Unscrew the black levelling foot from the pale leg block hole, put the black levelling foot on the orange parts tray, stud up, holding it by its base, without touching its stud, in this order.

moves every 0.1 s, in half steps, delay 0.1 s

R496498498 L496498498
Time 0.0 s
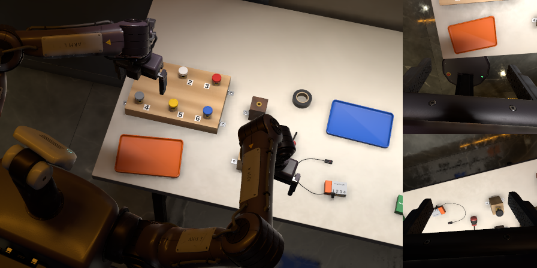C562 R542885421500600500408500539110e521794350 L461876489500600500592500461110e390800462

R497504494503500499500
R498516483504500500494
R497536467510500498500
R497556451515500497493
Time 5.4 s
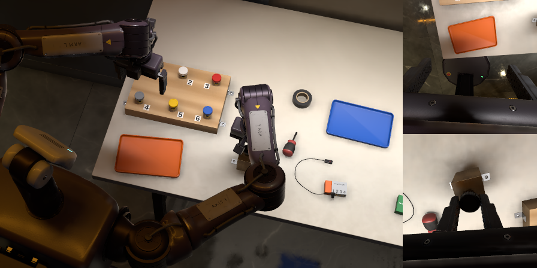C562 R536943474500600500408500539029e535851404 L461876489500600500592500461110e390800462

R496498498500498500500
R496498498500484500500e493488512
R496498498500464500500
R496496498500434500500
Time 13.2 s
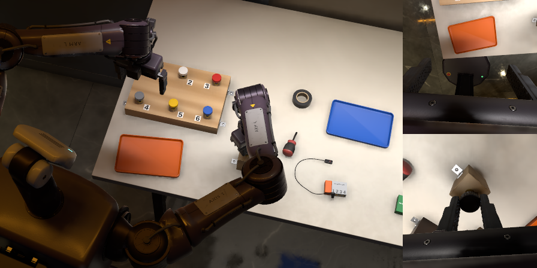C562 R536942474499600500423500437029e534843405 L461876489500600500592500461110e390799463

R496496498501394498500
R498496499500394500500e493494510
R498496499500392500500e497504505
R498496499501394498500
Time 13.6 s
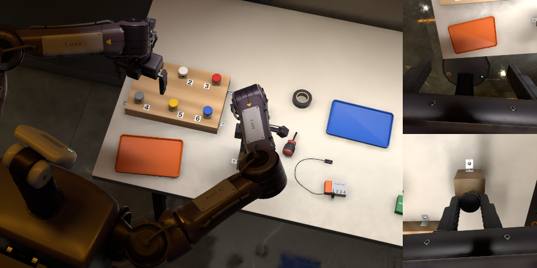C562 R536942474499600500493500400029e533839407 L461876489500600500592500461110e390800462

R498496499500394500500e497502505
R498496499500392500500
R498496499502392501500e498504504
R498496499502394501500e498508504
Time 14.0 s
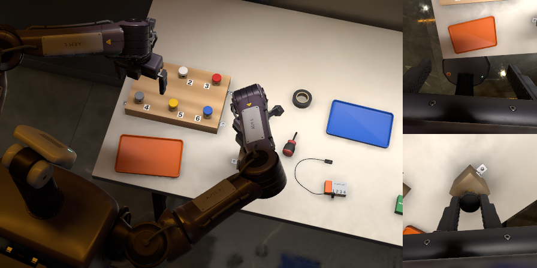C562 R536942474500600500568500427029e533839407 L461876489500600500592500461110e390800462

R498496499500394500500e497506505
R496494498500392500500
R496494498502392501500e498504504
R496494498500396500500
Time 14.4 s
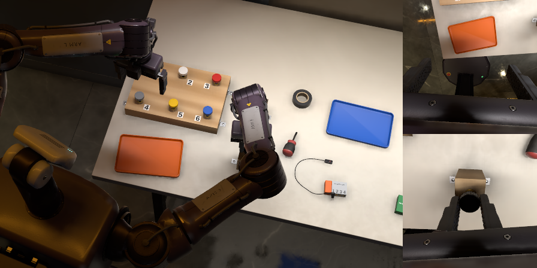C562 R536942474500600500600500500029e533839407 L461876489500600500592500461110e390800462

R496494498500402500500e497506505
R496494498500426500500
R496494498500452500500
R496494498500476500500
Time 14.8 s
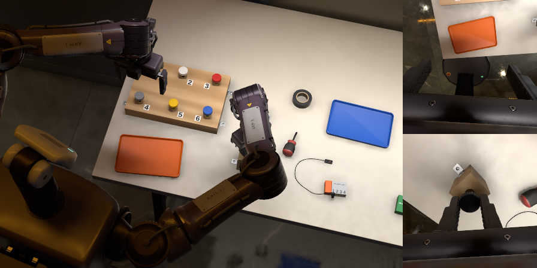C562 R536942474500600500576500565029e533840406 L461876489500600500592500461110e390800463

hold
hold
R496494498500500500511
hold
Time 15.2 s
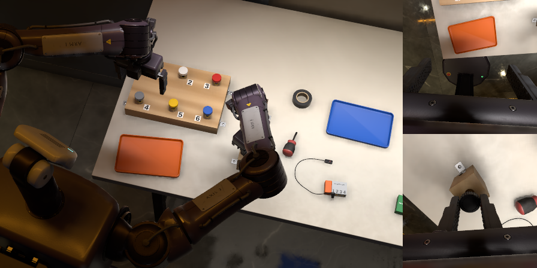C562 R536942474500600500569500572029e533839406 L461876489500600500592500461110e390799463

hold
hold
R497500496500502500500
R499500497500516500500
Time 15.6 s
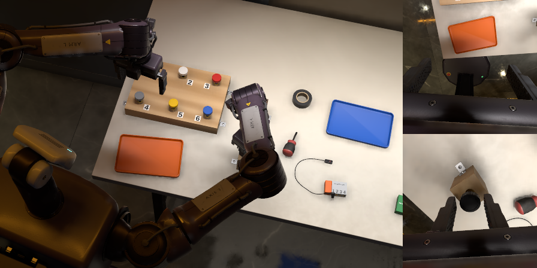C562 R536941474500600500569500572040e533839407 L461876489500600500592500461110e390799463

R498500499500536500500
R496498498500564500500
R496498498500588500500
R497498496500602500500
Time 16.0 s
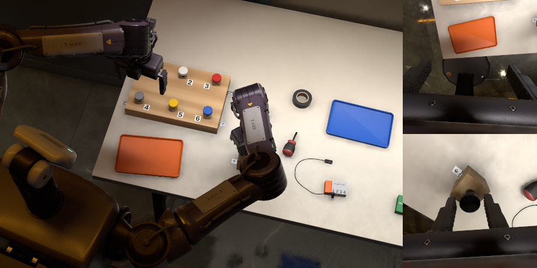C562 R536941474500600500591500542040e533841406 L461876489500600500592500461110e390800462

R497500496500606500500
R498500499500606500500
R498498499500608500500
R496498498500608500500e498514504
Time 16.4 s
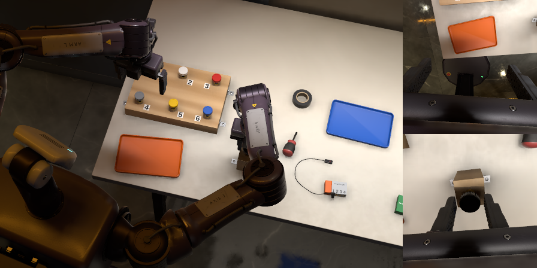C562 R536942474500600500593500464040e535846405 L461876489500600500592500461110e390800462

R496498498500606500500e498502508
R496498498500606500500
R496498498500608500500e498502508
R497500496498608499500
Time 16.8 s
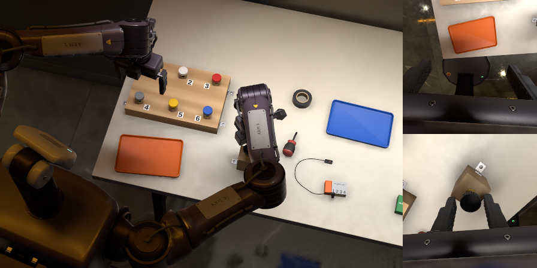C562 R536942474499600500537501407040e535848404 L461876489500600500592500461110e390800462

R498496499498606499500e493502512
R496498498500606500500e497500510
R496498498501606498500e496498507
R497498496500608500500
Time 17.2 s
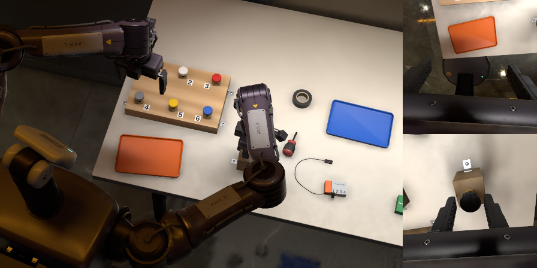C562 R536942474500600500458500409040e535848404 L461876489500600500592500461110e390800462

R498498499500608500500e494500511
R498500499500608500500
R496496500500606500500e496500512
R497498496500604500500
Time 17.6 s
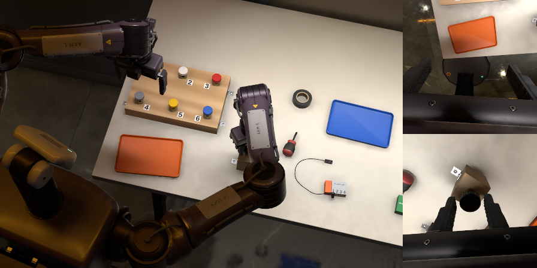C562 R536942474500600500405500470040e535848404 L461876489500600500592500461110e390800462

R496498498500598500500e495500509
R497500496500574500500
R498496499500548500500
R497498496500524500500
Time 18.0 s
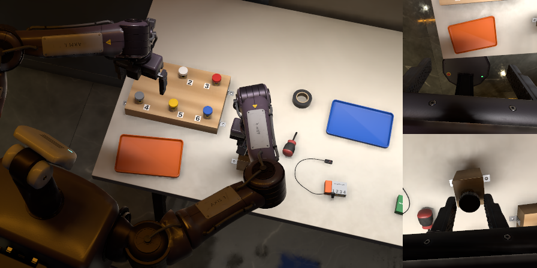C562 R536942474500600500405500532040e535848404 L461876489500600500592500461110e390800462

hold
hold
R498498499500500500460
hold
R496498498
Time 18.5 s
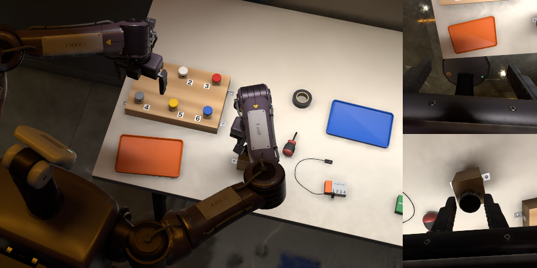C562 R536942474500600500408500539040e535848404 L461876489500600500592500461110e390800462

hold
hold
hold
R496496498500496500500
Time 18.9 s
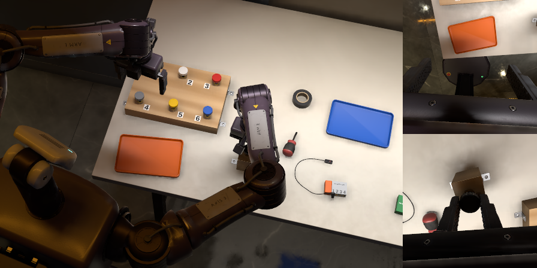C562 R536942474500600500408500539029e535849404 L461876489500600500592500461110e390800462

R496496498500484500500e496494512
R496496498500466500500
R496496498500436500500
R496496498500410500500
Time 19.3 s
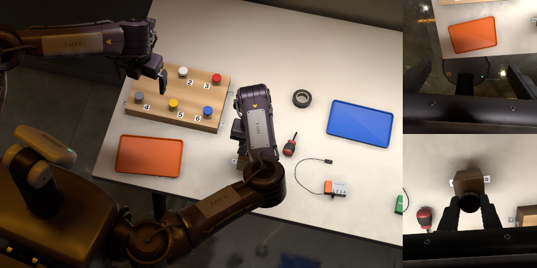C562 R536942474500600500402500520029e535847404 L461876489500600500592500461110e390800462

R496496498500398500500e491480513
R496496498500394500500
R496496498500394500500
R496496498500394500500e488476514
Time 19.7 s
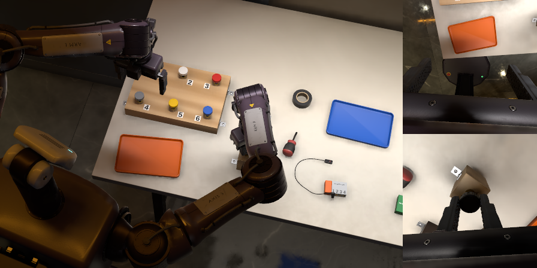C562 R536942474500600500416500445029e534843405 L461876489500600500592500461110e390800462

R496496498500392500500
R496494498500392500500e493492510
R496494498500394500500e497504505
R496494498500394500500
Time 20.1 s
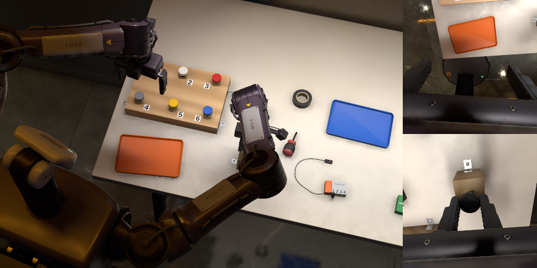C562 R536942474500600500483500401029e533839406 L461876490500600500592500461110e390800462

R496494498500392500500e496506507
R496494498500392500500e501514503
R496494498500394500500
R496494498500394500500e493500510
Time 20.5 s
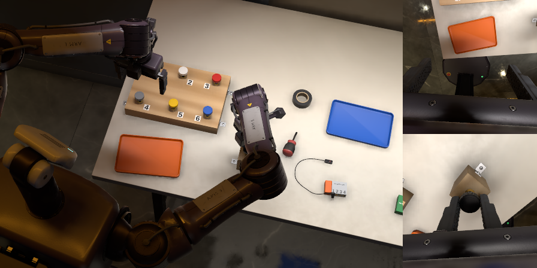C562 R536942474500600500560500420029e533840406 L461876489500600500592500461110e390799463

R496494498500392500500e493502510
R496494498500392500500e497504505
R496494498500392500500e496502507
R496494498500394500500e496504507
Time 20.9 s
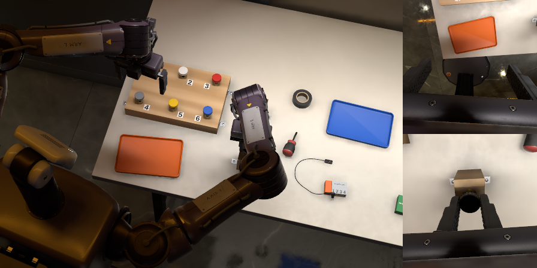C562 R536942474500600500599500490029e533840406 L461876489500600500592500461110e390800462

R496492498500396500500e497506505
R496492498500402500500
R496494498500424500500
R499498497500452500500e496512507
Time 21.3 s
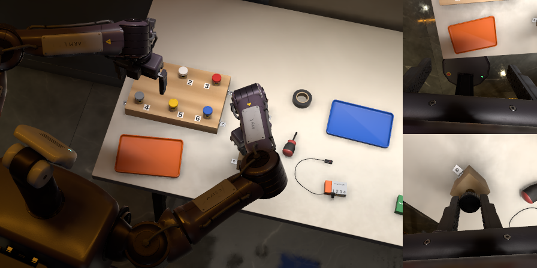C562 R536941474500600500579500561029e533839406 L461876489500600500592500461110e389799463

R499500497500478500500
hold
R496498498500498500500
hold
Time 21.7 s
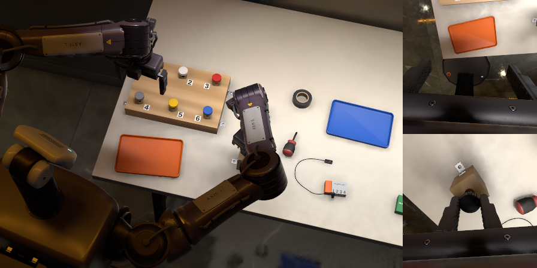C562 R536941474500600500569500572029e533840406 L461876489500600500592500461110e390800462

hold
R496488498502500501500 L498506499498500495497
R496478500503500506500 L500516500497500489490
R492474502508498515500 L504530502492500480500
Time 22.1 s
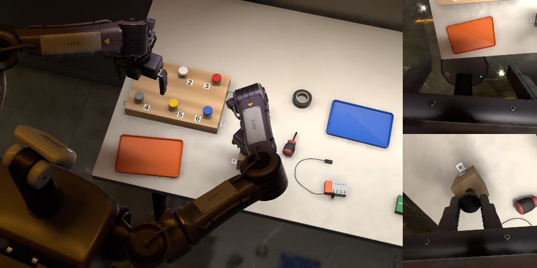C562 R536940474499600501569500573029e534840405 L461877490502600499592497461110e389800463

R487472502515494524500 L509542505489500474482
R485470503519494528500 L511546506487500468500
R483468502520494531500 L512544502487500466492
R480470503521494534500 L512540502487500466500
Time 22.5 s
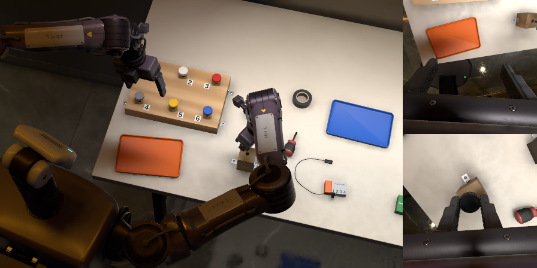C562 R534934475481597512565504576029e538839398 L464887491522597490589476462086e377809473

R479472505521492534500 L515538501488500467492e449556527
R479470505520492531500 L515536501488500467500
R478470504520494531500 L515532501486500467493
R473472504520494531500 L516530499486500467500
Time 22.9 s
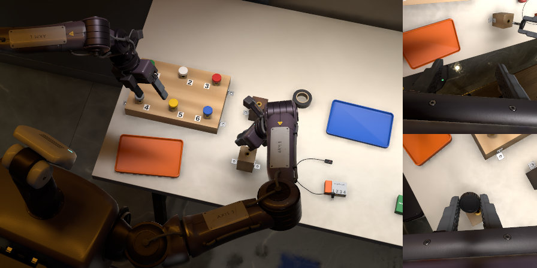C562 R530928477457587525560507580029e542842389 L468895491545587481580451466070e365822480

R473474504520494531500 L516530499487500466492
R471474503519494533500 L517526498487500466500
R471472503520494531500 L517524498488500467492
R470474505520494531500 L520522497488500467500
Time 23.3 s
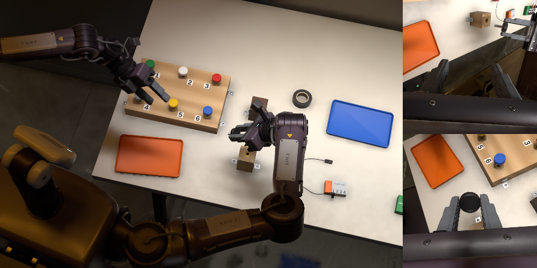C562 R524922478437569534554508584029e544846383 L472902491565571472565429473055e356836483

R469474504520492531500 L520520497487500466492e487556502
R467476503520492531500 L520516497487500466500
R466476505521494534500 L520514497486498467500
R464478504521494534500 L522512493486498467500
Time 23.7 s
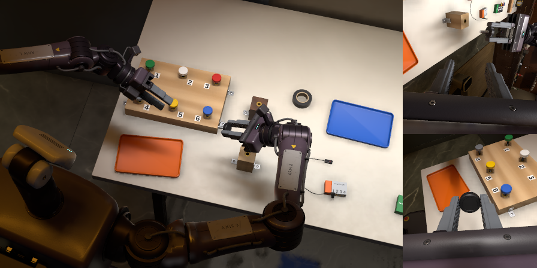C562 R518917479421547539548506588029e544852380 L478906491580549466545413481045e352848483

R462478503520494531500 L522510493488500467500
R462478503520494531500 L522506493488500467500
R462478503520494531500 L522504493487500466500
R464482504519494528500 L523504492487500466500
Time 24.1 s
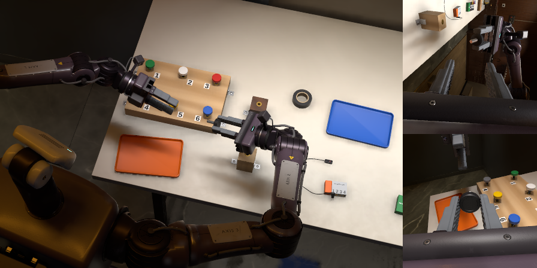C562 R510912480411520541542503591029e543860379 L483908490589524462522403491045e353862481

R469486504515496524500 L524502490487500468500
R477490501511498517500 L530504486490498476500
R485492499506498510500 L536504483494498486500
R493494496502498505500 L533502484498500492500
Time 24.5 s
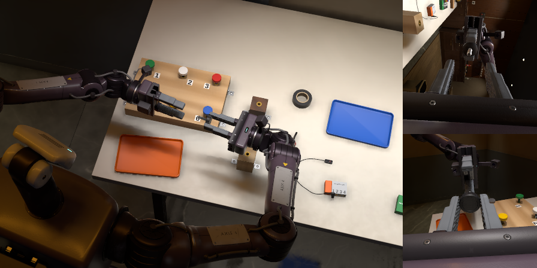C562 R505910482408502539539500592029e541869380 L490910487592502461502400500045e358876478

R496496498 L524500490
L510498494
hold
L496498498
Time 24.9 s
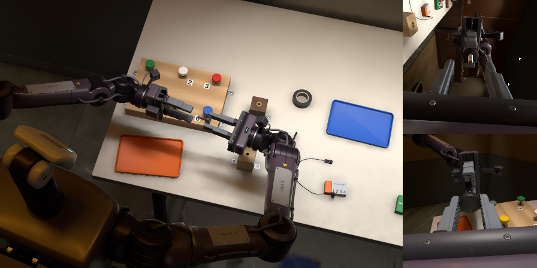C562 R504910481408500539539500592028e541870380 L494910486592500461500400500045e363879477

hold
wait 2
L496498498
R496498498 L495496497
hold
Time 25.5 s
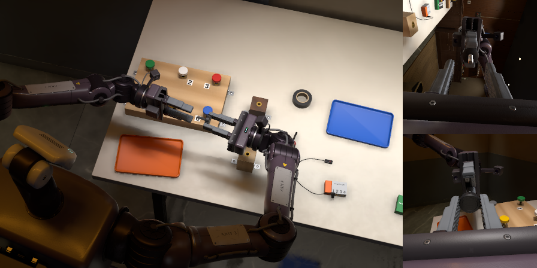C562 R504910481408500538538500592028e541870380 L494910486592500461500400500045e363879477

hold
hold
L506498494
L515498492e521498502
